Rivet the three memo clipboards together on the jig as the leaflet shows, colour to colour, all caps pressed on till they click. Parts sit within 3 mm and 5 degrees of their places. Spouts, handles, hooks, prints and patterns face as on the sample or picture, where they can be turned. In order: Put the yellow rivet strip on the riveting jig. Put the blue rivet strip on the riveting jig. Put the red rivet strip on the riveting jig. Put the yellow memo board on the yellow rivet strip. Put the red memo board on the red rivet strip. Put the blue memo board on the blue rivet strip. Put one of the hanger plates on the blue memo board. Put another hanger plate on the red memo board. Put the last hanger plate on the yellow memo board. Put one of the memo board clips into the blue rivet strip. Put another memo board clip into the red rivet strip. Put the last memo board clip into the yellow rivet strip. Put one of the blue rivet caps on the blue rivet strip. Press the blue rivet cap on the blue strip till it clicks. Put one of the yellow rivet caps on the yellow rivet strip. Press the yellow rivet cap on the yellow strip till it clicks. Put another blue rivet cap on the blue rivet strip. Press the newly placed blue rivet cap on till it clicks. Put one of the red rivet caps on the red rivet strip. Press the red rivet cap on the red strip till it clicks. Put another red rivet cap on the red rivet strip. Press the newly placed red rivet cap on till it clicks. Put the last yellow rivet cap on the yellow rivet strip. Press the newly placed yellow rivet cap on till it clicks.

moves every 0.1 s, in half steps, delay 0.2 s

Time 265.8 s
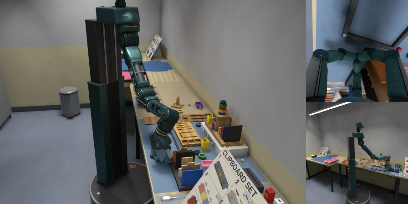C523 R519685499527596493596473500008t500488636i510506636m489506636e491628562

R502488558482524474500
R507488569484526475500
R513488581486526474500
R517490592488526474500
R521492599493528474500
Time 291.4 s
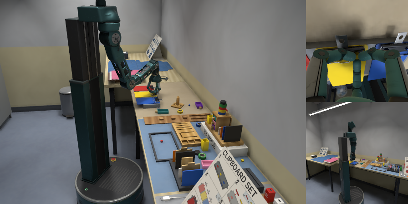C523 R505681707493598482466481408008t500488636i511506637m490506637e459640656

Ri491492492m509493492
Rt500505496i493493493m507494493
Rt500502498i497497497m503497497
Rt500499500i501500500m499500500
R500498500
Rt500498500i502501500m498501500
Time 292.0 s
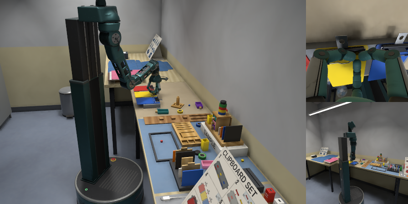C523 R505681707494598482466481408008t500487636i511506636m490506637e459640656

Rt500497500i503502500m496502500
Rt500495500i504502500m495503500
hold
Rt500498500
hold
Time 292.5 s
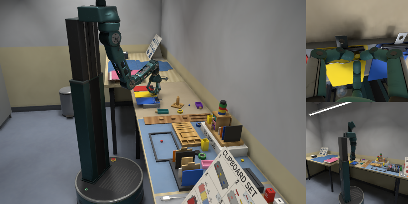C523 R505680707494598482466481408019t500482636i515509636m485509637e460640656

hold
R500498500
R500496500
R501492498
R501490498
R501492498
R500496500
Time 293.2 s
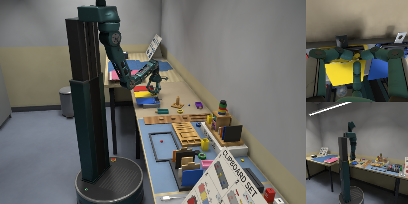C523 R505679707494598482466481408019t500482636i515509636m484509637e460640656

hold
hold
Rt500502500i499499500m502499500
R500502500501500498500t500505500i496497500m505497500
R500504500t500505500
R498504499t500505500i496497500m505497500
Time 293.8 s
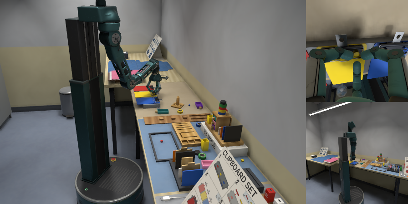C523 R505679707494598482466482408013t500485636i513508637m487507637e460640656

R498506499t500504500i495497500m505497500
R498508499t500504500m505497500
R498512499t500504500i495497500m505497499
R499514497499500497500t500505500i495497500m504498499
R498520496t500500499i499499499m502499499
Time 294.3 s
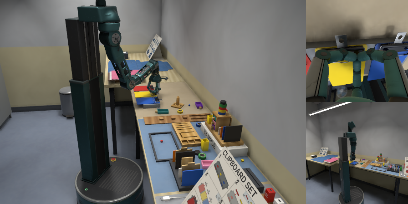C523 R505680707494598483466482408001t500491636i508505637m493504637e459641655

R494530491t500507495i489494491m511493491
R493538488t500513489i481489482m520489482
R492544487498500503500t500517486i476486476m525486476
R493544488t500516488i477487479m524486478
hold
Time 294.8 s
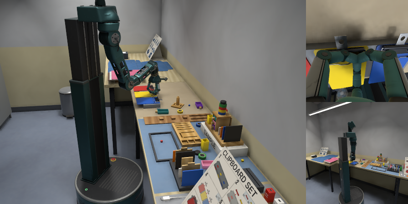C523 R505682707497599485466485407000t500493633i507504633m494504634e458641654

hold
R495534489t500493504i505503503m495503503
R497522493t500488504i510506503m490506503
R503500499497500505500t500483504i515508503m485508503
R510472507501500506500t500477506i518511504m478513504
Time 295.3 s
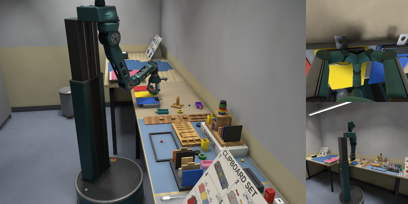C523 R505682707496599484466484407000t500491631i507504632m493504632e458641654

R524444518507500507500t500476505i514508502
R535430526513498509500t500488502m492505501
R540436529518498509500t500498500m498501500
R542448531519498511500t500504499
R534464525515498510500
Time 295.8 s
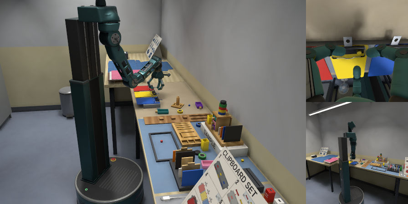C523 R511670712490599492468489406048t500466638i527515636m472516637e467637659

R522478514510498507500t500502499
R510490507
hold
hold
hold
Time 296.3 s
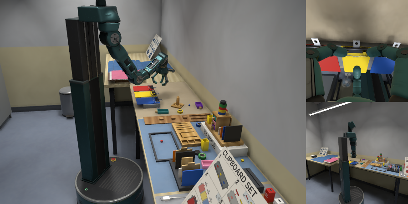C523 R516664716485599499469495405046t500469637i527516637m473516636e473633661

B504500497
B515500487
R501500498 B531499475
B545499467
R511502493 B554499463
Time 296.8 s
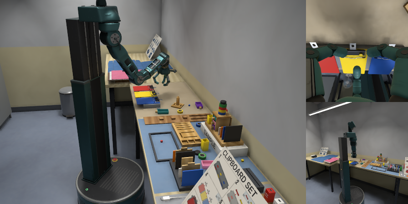C523 R524664709486599500464495407046t500469637i527516637m473516636e479634656

R508502493502502501500 B558499458
B555499458
B546500463
B533500474
B517501487
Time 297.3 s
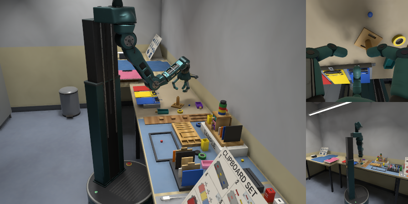C523 R560664677485599503449495414046t500469637i527516637m473516636e505634633

R493500508
R493500508498498499500
hold
hold
hold
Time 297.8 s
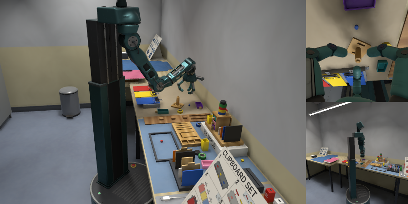C523 R563664674486599503448495414046t500469637i527516637m473516636e509634630

hold
hold
R499498504
hold
hold
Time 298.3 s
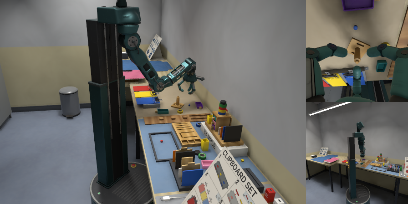C523 R564664673486599503448495415046t500469637i527516637m473516636e509634630

R510518497502500501500 B500500500
R517538495504502500500
R520566497508504501500
R522582499510504502500
R515576501508502503500
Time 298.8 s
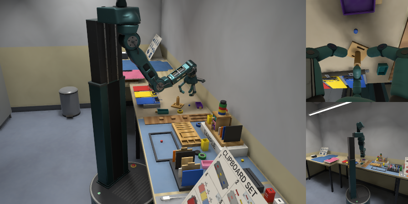C523 R567671673485599506447497415046t500469637i527516637m473516636e509634628

R505556504
R499528502503500499500
R497510501
hold
hold
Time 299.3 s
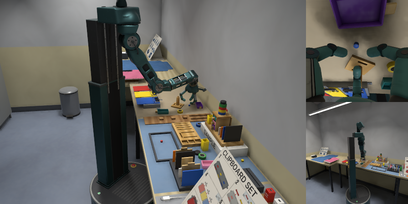C523 R568684674484598510446500416046t500469636i527516637m473516636e508635627

R503502499t500501500i498499500m502499500
R504504501t500506500i493496500m507496500
R504504501t500512500i490494500m510494500
R506506502t500502500i498499500m502499500
R506508502t500505497i494496496m506496496
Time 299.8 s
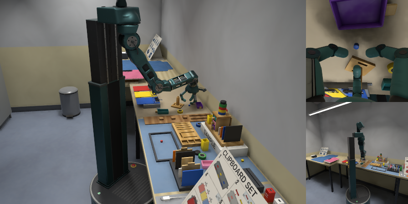C523 R569684674484598510446500416033t500475637i522512637m478513637e508635627

R506508502t500499500i498499500m502499500
R506508502t500502501i496498501m503498501
R506510502t500502502m502499502
R506516502t500501499i499499499m501499499
R504520501t500509495i489493492m512493492
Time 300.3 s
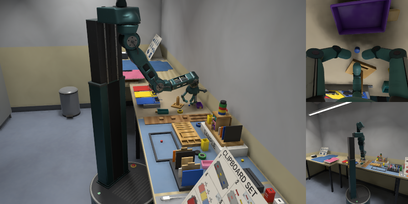C523 R571687674484598510446500416023t500479637i517510637m483510636e509634628

R502520501t500502500i499500500m501499500
R500516500t500503499i496497498m504498498
R500510500t500498503i505503504m495503504
hold
R500500500
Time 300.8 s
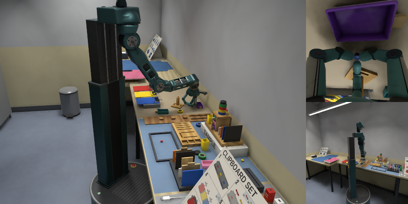C523 R571691675484598510446500416015t500483636i513508635m486508635e510634628

Rt500499500
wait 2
Rt500505500i496498500m504498500
hold
Rt500505500i496497500m504498500
Rt500504500i496497500m504497500
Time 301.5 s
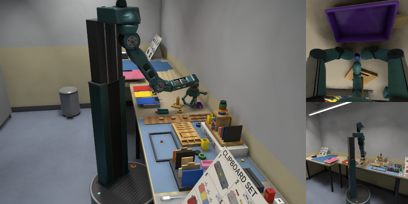C523 R571691675484598510446500416014t500485636i513508637m487508636e510634628

Rt500501499i498499499m502499499
Rt500503498i496497497m505497497
hold
Ri496497497m505497496
Rt500504498i495497497m506496496
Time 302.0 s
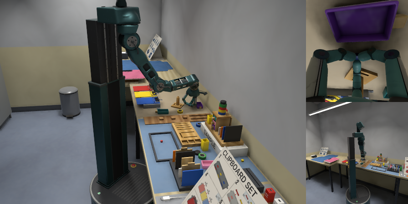C523 R571691675484598510446500416008t500488636i510506636m489506637e510634628

Rm507496495
Ri494497496
R500498500t500505497
R500494500501500503500t500506496i493496495m508495493
R498486495t500505496i494496496m507496494
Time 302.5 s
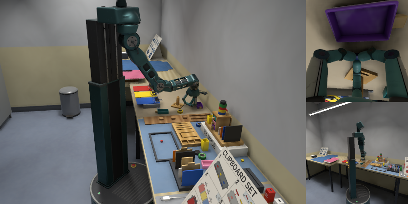C523 R571691675484598510446500416008t500488636i510506636m489506636e510634628

R494474487499498502500t500505497i494497497m507496495
R484464473500496500500
R472460460502494501500
R453462448501492503500t500505496i493496495
R438464443499490502500t500506495i492495494m507496495
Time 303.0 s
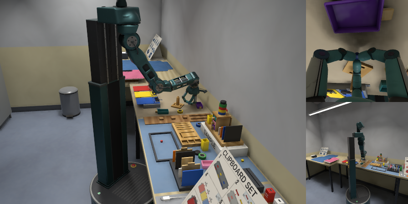C523 R567683668483598511449500414008t500488637i511506637m490506636e507636625

R423470442500490500500t500507495m508495494
R415474447500490500500i491494493
R413478459499490502500
R419480470499490502500
R435486480499492502500
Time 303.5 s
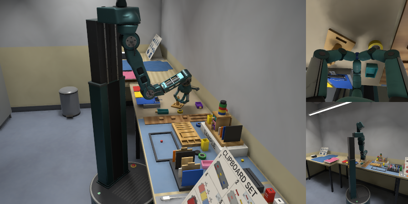C523 R549676656483598510456501410007t500488637i511506637m490506636e492643617

R455492490499494502500
R474496497499496502500t500506495i492495494m507496495
Rt500505496i494496495m505496496
R497500501i494496495
Ri494496495
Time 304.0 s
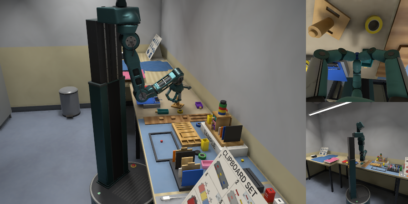C523 R538674653482598508460501408008t500488636i511506637m490506636e484645615

Ri494496495
B500500503
B500500508
B500500512
hold
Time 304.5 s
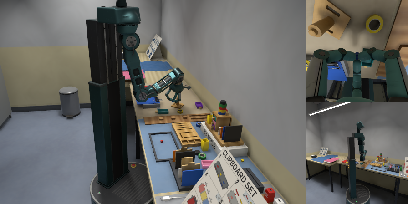C523 R538674654482598508461500408008t500488636i511506636m490506636e484645615

B491500503
B476500499
B460500499
Ri494495496 B449500500
Ri494495496 B443500500
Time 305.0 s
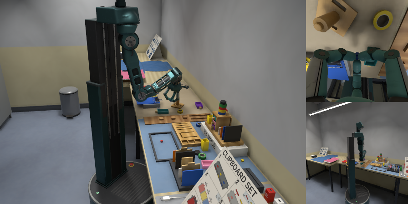C523 R531674659481598508462501407008t500488636i511506636m490506636e477645620

Ri494495496 B444500500
Ri494495495 B452500500
Ri494495495 B465500500
Ri494495495m505497497 B481500500
Ri494495495 B494500497
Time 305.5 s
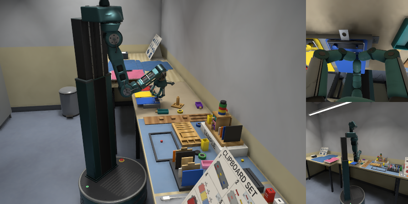C523 R507673675482598508462500407007t500488636i511506637m490506636e456645635

Ri494495495 B501500490
Ri494495495m505496496 B502500486
Ri495495496 B501500490
Ri495495496
Ri495495496
